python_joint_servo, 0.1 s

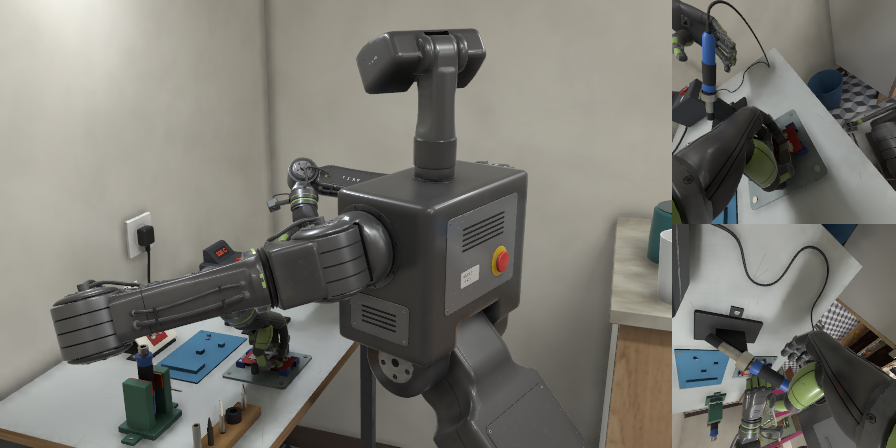R joints 69 37 -63 84 -65 102 -39, 432 -91 130, -30 90 -31, -42 -42 -80, 65, tips 15 7 124, 21 87 126, 4 87 125, -12 87 122, -28 90 109. L joints 73 55 -97 130 73 -43 7, 304 81 12, -14 -4 -99, -32 95 0, 5, tips 17 -33 106, 18 -59 108, 6 -45 64, -10 -42 57, -22 -41 52. Torso joints 342. Base. Camera -571 893 657, 63 -71 -30, -75 -66 -1
right.servo_j([1.202, 0.654, -1.104, 1.462, -1.130, 1.783, -0.676])
right.gripper.move(0.065)
right.move_thumb(0.015, 0.007, 0.124)
right.move_index(0.021, 0.087, 0.126)
right.move_middle(0.004, 0.087, 0.125)
right.move_ring(-0.012, 0.087, 0.122)
right.move_little(-0.028, 0.090, 0.109)
left.servo_j([1.276, 0.969, -1.699, 2.271, 1.273, -0.746, 0.115])
left.gripper.move(0.005)
left.move_thumb(0.017, -0.033, 0.106)
left.move_index(0.018, -0.059, 0.108)
left.move_middle(0.006, -0.045, 0.064)
left.move_ring(-0.010, -0.042, 0.057)
left.move_little(-0.022, -0.041, 0.052)
torso.move(0.342)
base.move(0.000, 0.000, 0.000)

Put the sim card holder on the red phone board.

right.servo_j([1.202, 0.653, -1.104, 1.460, -1.130, 1.783, -0.677])
right.move_index(0.021, 0.086, 0.126)
left.servo_j([1.270, 0.962, -1.700, 2.271, 1.260, -0.747, 0.127])
left.gripper.move(0.000)
left.move_thumb(0.016, -0.034, 0.105)
left.move_index(0.019, -0.054, 0.105)
left.move_ring(-0.010, -0.043, 0.057)
left.move_little(-0.021, -0.040, 0.052)
